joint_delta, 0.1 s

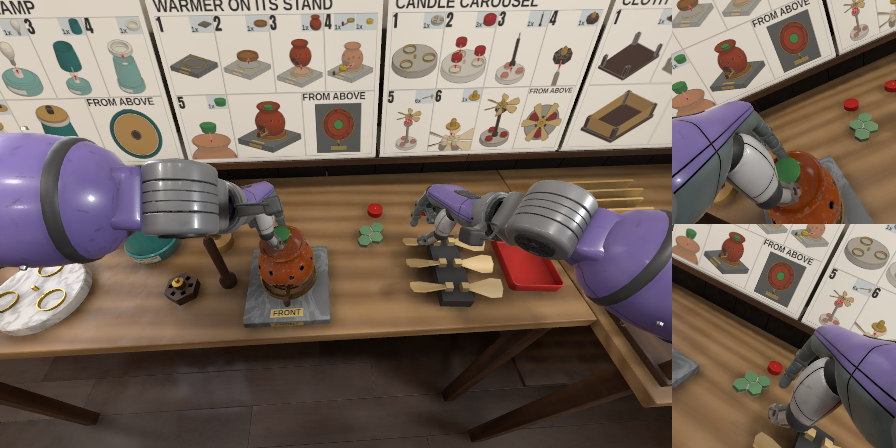R joints 50 60 -50 123 38 -50 53, 469 -151 333, 14 28 -95, 96 19 20, 11, tips 15 28 124, 15 66 126, 7 43 74, -10 40 66. L joints 101 52 -103 129 38 -65 99, 443 96 355, 3 -24 -97, -100 -6 -2, 16, tips 15 -25 124, 16 -68 125, 6 -45 65, -10 -42 58. Torso joints 505. Base. Head 0 48. Camera 120 0 737, 67 0 -74, 0 -100 0

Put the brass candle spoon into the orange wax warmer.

Rt500500500i500500500m500500499r500500500 L490498498493488505502484t500494499i500506499m500500499r500500500 B500500500 E500500
